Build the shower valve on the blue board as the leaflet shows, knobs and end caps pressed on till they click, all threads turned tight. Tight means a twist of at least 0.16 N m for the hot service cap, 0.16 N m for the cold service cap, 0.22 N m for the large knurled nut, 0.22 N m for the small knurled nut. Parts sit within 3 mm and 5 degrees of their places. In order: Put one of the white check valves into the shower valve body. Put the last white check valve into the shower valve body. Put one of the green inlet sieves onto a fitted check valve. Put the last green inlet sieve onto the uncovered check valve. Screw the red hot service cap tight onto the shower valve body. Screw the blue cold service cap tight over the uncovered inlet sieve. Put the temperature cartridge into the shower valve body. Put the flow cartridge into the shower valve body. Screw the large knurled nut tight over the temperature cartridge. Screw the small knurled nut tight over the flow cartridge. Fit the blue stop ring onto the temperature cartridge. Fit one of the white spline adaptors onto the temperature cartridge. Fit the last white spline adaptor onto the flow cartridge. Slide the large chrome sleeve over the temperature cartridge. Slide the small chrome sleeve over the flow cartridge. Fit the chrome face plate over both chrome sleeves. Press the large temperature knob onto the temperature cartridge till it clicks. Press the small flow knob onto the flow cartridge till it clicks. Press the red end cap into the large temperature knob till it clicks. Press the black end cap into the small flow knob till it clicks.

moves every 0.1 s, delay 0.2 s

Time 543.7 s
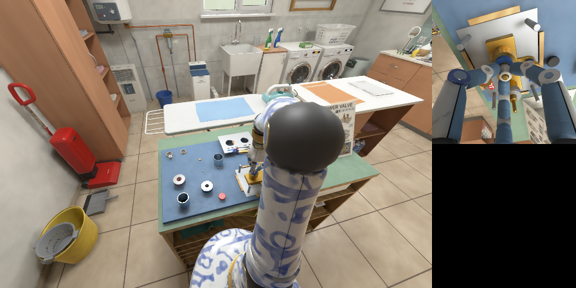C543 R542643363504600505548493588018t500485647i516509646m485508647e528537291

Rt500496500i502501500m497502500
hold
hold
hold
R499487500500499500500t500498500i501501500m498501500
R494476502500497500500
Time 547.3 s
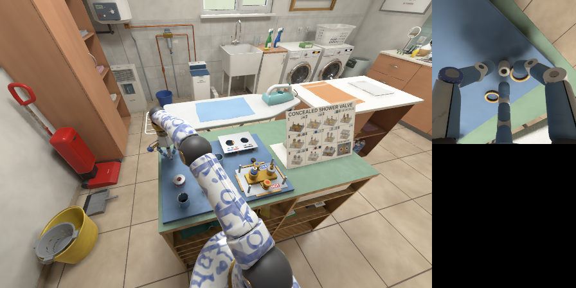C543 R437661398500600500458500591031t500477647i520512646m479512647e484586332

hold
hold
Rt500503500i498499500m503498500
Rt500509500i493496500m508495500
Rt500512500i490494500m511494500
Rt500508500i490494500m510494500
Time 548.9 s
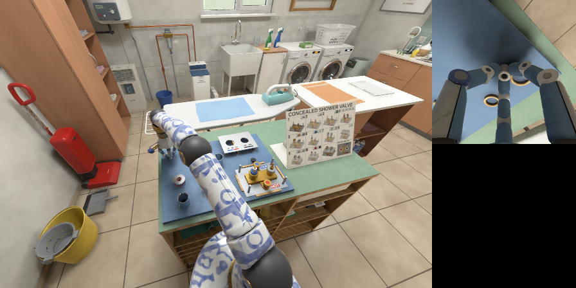C543 R437663398500600501458500591013t500486647i514507646m488507646e484587333

R541484490500509500500
R548487488500510500500
R550489489500510500500
R550491489499510500500
R550491489499511500500
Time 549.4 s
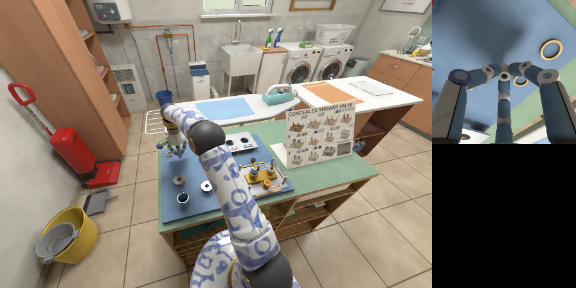C543 R453654394500600501470499595013t500486647i514507646m488507646e495568327

R550490489499511499500t500505497m505496497
R549490489499510499500
R549491489499510499500
R550491489499510500500
R549491489499510500500
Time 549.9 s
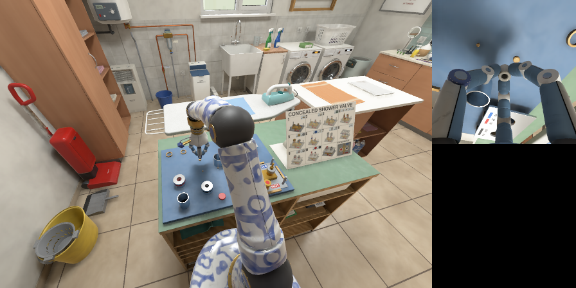C543 R481649388500600500490500599013t500486646i513508646m487507646e509553318

R549491489500510499500
R549491489500511499500
R549491488499511500500
R549491489499510500500
R549491489499510499500
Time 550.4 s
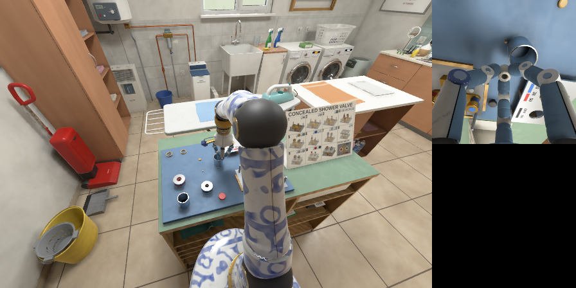C543 R509644382500600501510499599013t500486646i513508646m487507646e520545309

R549491489499510499500
R549491489500510499500
R549491489500511499500
R549491489499510500500
R549491489499510500500
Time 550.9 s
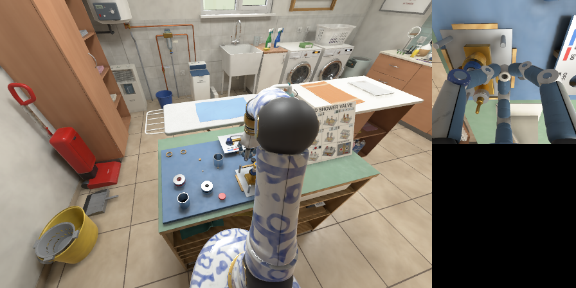C543 R537639375500600500530500595013t500486646i513508646m487507646e528541302

R548491490500510499500
R538493491500508499500
R527495493500506499500i495497498
R514497497
R504499500
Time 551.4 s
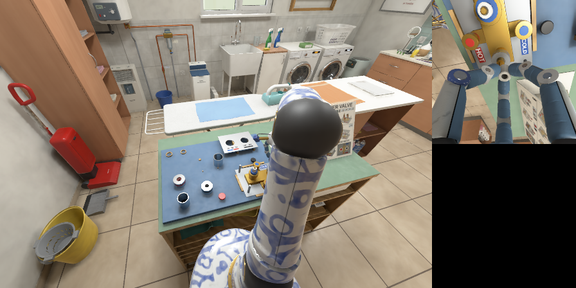C543 R562634370500600500547500588013t500486646i513508646m487507646e534540300

hold
hold
R495504499501500500500
R491508498502500499500
R493507498
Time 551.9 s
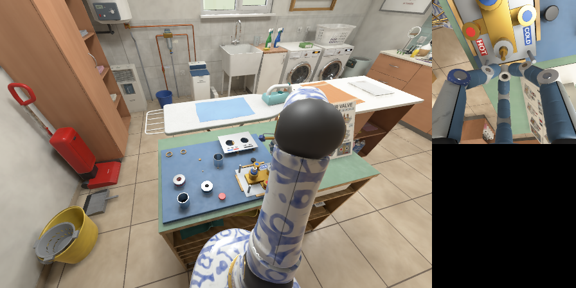C543 R566633369501600500549500587014t500486646i513508646m487507646e535540300

R498504500
R500502500
hold
hold
hold
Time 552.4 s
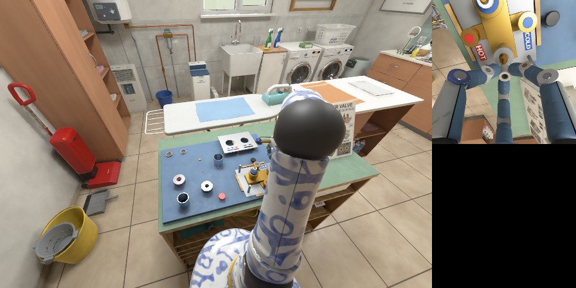C543 R564637368501600502549498587014t500486646i513508646m487507646e534540299

hold
R500502500501500500500
R500504501
R500505501
R500505500
R500505500
